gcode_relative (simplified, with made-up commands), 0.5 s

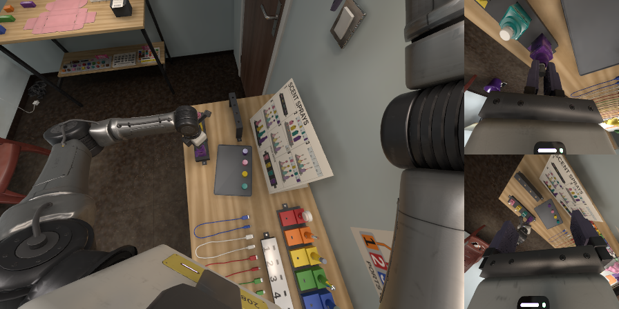R 640 44 591, 22 10 -97, 0 -99 -10, 94. L 416 275 140, 0 0 -100, -31 -95 0, 13. Base. Head 24 69. Camera 211 23 749, 33 15 -93, 40 -91 0

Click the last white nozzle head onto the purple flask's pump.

T2 G91 G1 X-0.1 Y0.3 Z-9.9 A0.0 B0.0 C0.0 S0.0
